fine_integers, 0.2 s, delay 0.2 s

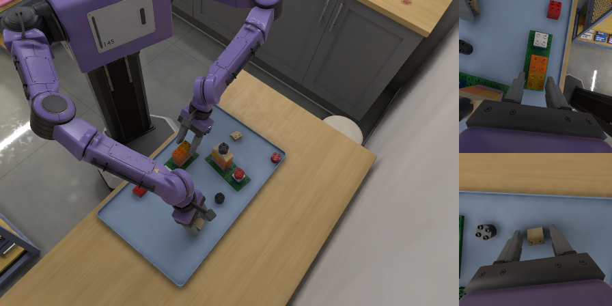R 694 -105 30, 29 17 -94, 50 -87 0, 56. L 472 -3 79, 12 -43 -90, -96 -27 0, 43. Base. Camera 942 -298 1030, -34 36 -87, 59 80 10
69376,-10458,2960,-29079,-7776,-5070,5630,47170,-349,7932,22435,-17052,5207,4267,0,0,0

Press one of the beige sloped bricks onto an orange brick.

69316,-10403,2745,-29077,-7777,-5074,628,47545,1993,11402,24002,-15231,5652,5567,-12,0,1
